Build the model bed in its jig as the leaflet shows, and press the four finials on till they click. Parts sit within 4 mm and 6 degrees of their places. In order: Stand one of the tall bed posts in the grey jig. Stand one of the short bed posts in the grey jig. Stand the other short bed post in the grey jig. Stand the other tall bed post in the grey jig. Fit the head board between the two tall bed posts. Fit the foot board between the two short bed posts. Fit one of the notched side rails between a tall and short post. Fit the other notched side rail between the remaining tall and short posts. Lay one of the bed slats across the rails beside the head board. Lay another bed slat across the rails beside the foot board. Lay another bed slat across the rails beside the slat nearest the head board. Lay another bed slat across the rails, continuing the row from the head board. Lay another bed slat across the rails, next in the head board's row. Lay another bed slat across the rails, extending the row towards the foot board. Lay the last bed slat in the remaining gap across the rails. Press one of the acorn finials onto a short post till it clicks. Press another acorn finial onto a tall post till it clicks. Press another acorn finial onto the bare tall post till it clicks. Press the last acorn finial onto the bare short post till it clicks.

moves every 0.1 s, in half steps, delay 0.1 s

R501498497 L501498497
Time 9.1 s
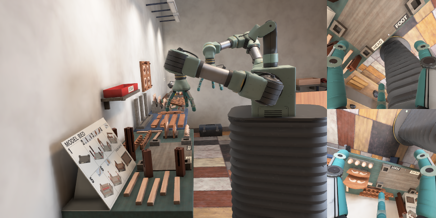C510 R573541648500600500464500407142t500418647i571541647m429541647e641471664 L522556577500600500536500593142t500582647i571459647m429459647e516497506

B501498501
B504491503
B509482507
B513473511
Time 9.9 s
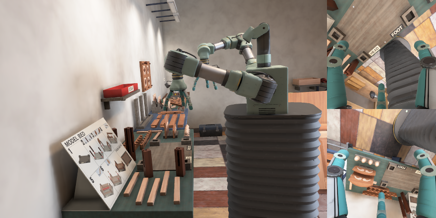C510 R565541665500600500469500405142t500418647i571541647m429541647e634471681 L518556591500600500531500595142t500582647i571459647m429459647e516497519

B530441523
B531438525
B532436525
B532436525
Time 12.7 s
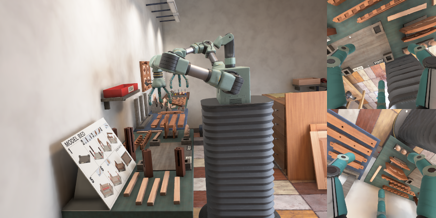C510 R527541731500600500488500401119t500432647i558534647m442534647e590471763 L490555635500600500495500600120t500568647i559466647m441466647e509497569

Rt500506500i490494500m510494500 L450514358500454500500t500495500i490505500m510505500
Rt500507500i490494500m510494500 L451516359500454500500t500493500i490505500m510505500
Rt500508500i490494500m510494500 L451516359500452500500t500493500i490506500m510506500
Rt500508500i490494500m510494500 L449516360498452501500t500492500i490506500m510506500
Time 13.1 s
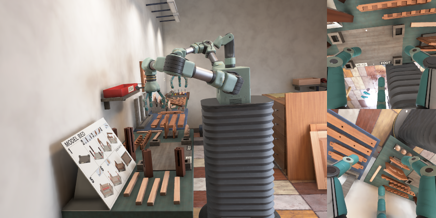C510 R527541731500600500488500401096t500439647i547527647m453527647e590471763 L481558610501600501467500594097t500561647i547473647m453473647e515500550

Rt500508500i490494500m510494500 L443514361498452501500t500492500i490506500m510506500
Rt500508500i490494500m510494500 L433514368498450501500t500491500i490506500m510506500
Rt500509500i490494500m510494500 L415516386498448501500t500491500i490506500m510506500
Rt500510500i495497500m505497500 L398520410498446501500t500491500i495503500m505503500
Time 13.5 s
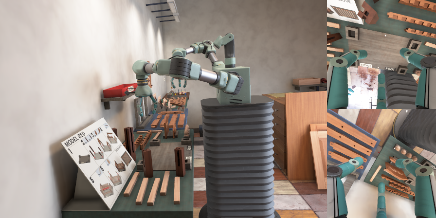C510 R527541731500600500488500401072t500449647i535520647m465520647e590471763 L469561586500600501440500580072t500551647i535479647m465479647e521504538

Rt500512500i496497500m504498500 L390526449498452501500t500488500i495503500m505503500
Rt500512500i498499500m502499500 L398532479499460503500t500488500
Rt500504499i492496498m508496498 L429542501499474503500t500496499i493504498m507504498
Rt500513496i480489492m520488492 L462548505t500487496i481511493m519511493
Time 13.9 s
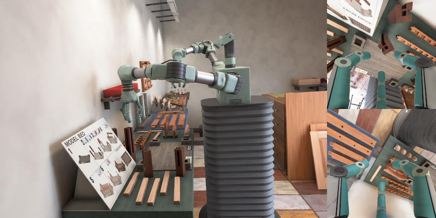C510 R527541731500600500488500401055t500463647i530517647m470517647e590471763 L451566576501600500420500560055t500537647i530483647m470483647e515508544

Rt500504499i495497499m505497499 L488536504t500497500i501500500m499500500
Rt500501501i506503502m494503502 L498516501
Li510494503m490494503
L503498501
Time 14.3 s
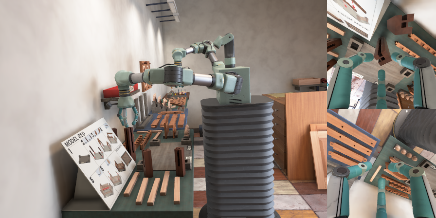C510 R527541731500600500488500401043t500467646i524514646m476514646e590471763 L447572577500600500418500557047t500533647i527485646m473485646e512512547

hold
hold
hold
R504496498 L504496500
L506494499
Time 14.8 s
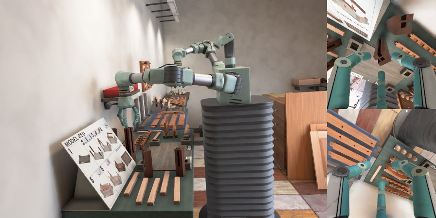C510 R527541731500600500488500401052t500466647i529517647m471517647e590471763 L447572577500600500418500557051t500534647i529483646m471483646e512512547

R506496499
R504496500
hold
hold
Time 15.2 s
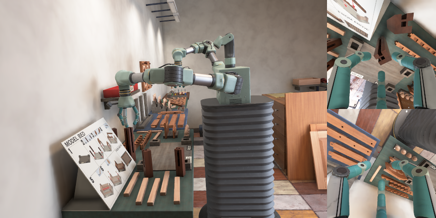C510 R528541731500600500488500401052t500466647i529517647m471517647e590471763 L448572577500600500418500557051t500534647i529483646m471483646e512512547

L501502502500498500500
L500508504500496500500
L500516504
L502522504
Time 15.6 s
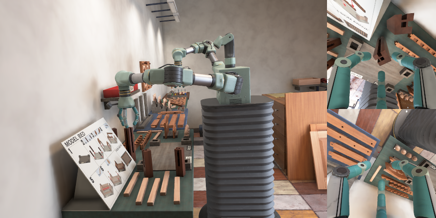C510 R528541731500600500488500401052t500466647i529517647m471517647e590471763 L447573577500600500417500556051t500534647i529483646m471483646e512513547

L503528501
L504530500t500495500i497502500m503502500
L504526498i496502500m504502500
L504518498t500494500i496502500m504502500
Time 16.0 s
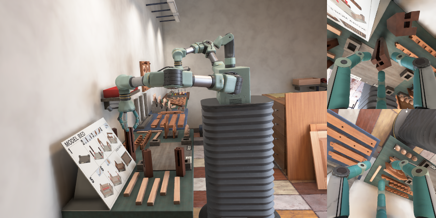C510 R528541731500600500488500401052t500466647i529517647m471517647e590471763 L447578578500600500417500556048t500532647i528484646m472484646e512515547

L502510499t500494500i496502500m504502500
Lt500495500i496502500m504502500
L503498501t500494500i496502500m504502500
Lt500494500i501500500m500501500
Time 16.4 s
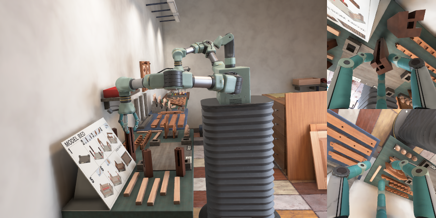C510 R528541731500600500488500401052t500466647i529517647m471517647e590471763 L447580578500600500417500556038t500525647i524486647m476486647e511517547

Lt500497499i497502499m503502499
Lt500495497i491505496m509505496
Lt500493496i484508494m515508494
L502494499500498500500t500492496i485508494m515507494
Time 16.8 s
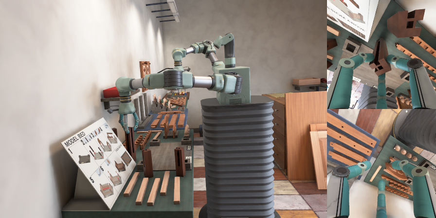C510 R528541731500600500488500401052t500466647i529517647m471517647e590471763 L447580578500600500417500556033t500521646i523487646m477488646e511517547

L504478498500490500500i486506494
L504460500500478500500m514505494
L504442500498462501500
L504434500497448504500
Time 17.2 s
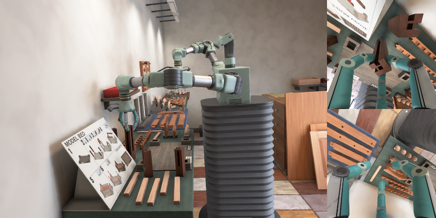C510 R528541731500600500488500401052t500466647i529517647m471517647e590471763 L447577578500600500413500549032t500521645i522488646m478488646e512516547

L502426499497438504500i486505494m514504494
L504424498498432505500
L508430494498430505500
L514440488498428505500
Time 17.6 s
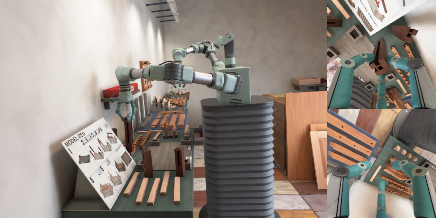C510 R528541731500600500488500401052t500466647i529517647m471517647e590471763 L447564577498600498401498513032t500520645i523488646m478488646e513509548

L522454480500428504500
L529468472501428506500
L536484464501430506500i485505494m515504494
L541496457499430507500
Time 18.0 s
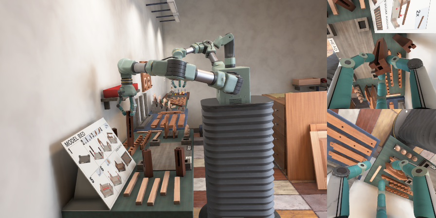C510 R528541731500600500488500401052t500466647i529517647m471517647e590471763 L451557574495600497405495470032t500520645i523488646m478488646e516505545

L547508450501428506500
L552514447501428506500
L553520445504428507500
L553520445502430508500t500494498i484504494
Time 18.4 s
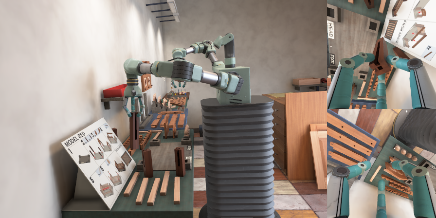C510 R528541731500600500488500401052t500466647i529517647m471517647e590471763 L459559565493600494427491432032t500520645i523488646m478488646e522507534

L553520445502430508500
L552520447502430508500
L547522455504434507500t500495498i485504494m515503495
L538522464504442507500
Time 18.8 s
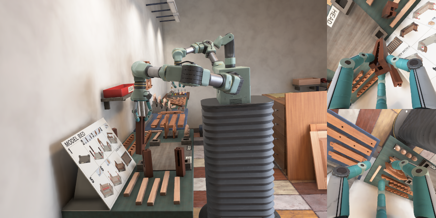C510 R528541731500600500488500401052t500466647i529517647m471517647e590471763 L467563555491599492462489408032t500520645i522487646m478487646e531512523

L524526477503456505500
L513528489502470504500i484504494m516504494
L505522497501484502500m517504493
hold
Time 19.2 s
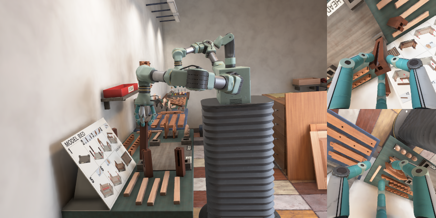C510 R528541731500600500488500401052t500466647i529517647m471517647e590471763 L471568551490599492488490401032t500520645i522487646m478487646e536517517

Li485504494m516504494
Lm515503494
Lt500496498m516503494
hold
L503500501501500502500
L501506502502500504500i484504494
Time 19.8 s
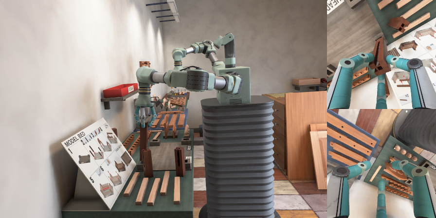C510 R528541731500600500488500401052t500466647i529517647m471517647e590471763 L471569551490599492489491401032t500520645i522487646m478487646e536518517

L502510499
L502510499
L504508500t500497499
L506504504
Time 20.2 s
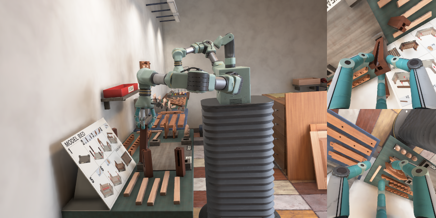C510 R528541731500600500488500401052t500466647i529517647m471517647e590471763 L471571551488599492489491401032t500520645i522487646m478487646e536519516

L508502507
L511498508
L513498509
L509498505502500499500i484503494
